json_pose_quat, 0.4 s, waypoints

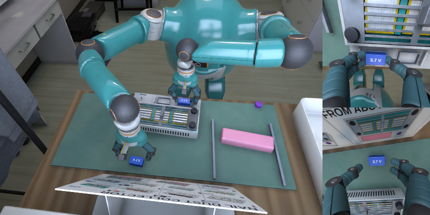R 617 -221 860, 0 0 -100, -10 -100 0, 63, tips 0 -40 146, 12 40 146, -12 40 146. L 358 -78 855, 0 0 -100, -7 -100 0, 41, tips 0 28 145, 12 -30 146, -12 -30 146. Base. Camera 966 -76 1519, -64 -10 -76, -11 99 -3
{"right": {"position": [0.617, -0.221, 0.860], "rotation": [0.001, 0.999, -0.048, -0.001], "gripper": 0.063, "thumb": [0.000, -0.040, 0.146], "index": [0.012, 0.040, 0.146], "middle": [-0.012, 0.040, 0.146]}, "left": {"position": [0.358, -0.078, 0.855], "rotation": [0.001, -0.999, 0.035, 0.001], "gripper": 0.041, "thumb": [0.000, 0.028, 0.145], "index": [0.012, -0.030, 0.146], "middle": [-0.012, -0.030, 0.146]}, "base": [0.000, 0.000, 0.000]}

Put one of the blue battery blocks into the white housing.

{"right": {"position": [0.618, -0.221, 0.860], "thumb": [0.000, -0.041, 0.146], "middle": [-0.012, 0.039, 0.146]}, "left": {"position": [0.358, -0.078, 0.853], "rotation": [0.002, -0.999, 0.035, 0.001], "gripper": 0.052, "thumb": [0.000, 0.035, 0.145], "index": [0.012, -0.035, 0.146], "middle": [-0.012, -0.035, 0.146]}}
